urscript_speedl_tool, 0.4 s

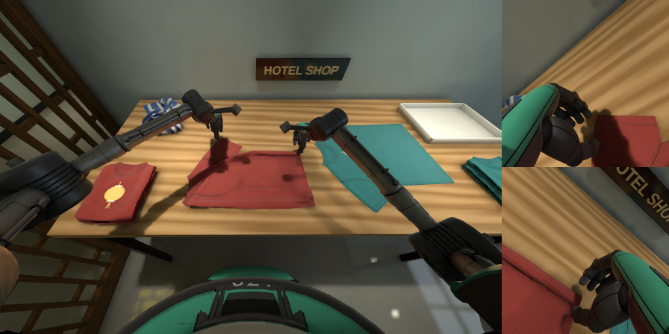R 176 459 435, -1 100 2, 0 -2 100, 32, tips 15 23 124, 21 71 125, 4 70 125, -12 71 122, -28 72 109. L -128 455 505, 0 100 1, 0 1 -100, 32, tips 14 -23 124, 21 -70 125, 4 -70 125, -12 -70 122, -28 -73 109. Base. Head 0 48. Camera 1322, 0 80 60, 100 0 0

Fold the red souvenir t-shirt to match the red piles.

speedl(in_tool([0.006, 0.006, 0.002, 0.04, 0.00, 0.00]), a=5) # right
rq_move(170) # right
set_thumb([0.000, 0.000, 0.000]) # right
set_index([0.000, 0.000, 0.000]) # right
set_middle([0.000, 0.000, 0.000]) # right
set_ring([0.000, 0.000, 0.000]) # right
set_little([0.000, 0.000, 0.000]) # right
speedl(in_tool([0.008, -0.011, 0.005, -0.02, 0.00, 0.00]), a=5) # left
rq_move(170) # left
set_thumb([0.000, 0.000, 0.000]) # left
set_index([0.000, 0.000, 0.000]) # left
set_middle([0.000, 0.000, 0.000]) # left
set_ring([0.000, 0.000, 0.000]) # left
set_little([0.000, 0.000, 0.000]) # left
set_base([0.000, 0.000, 0.000])
set_head([0.00, 0.00])
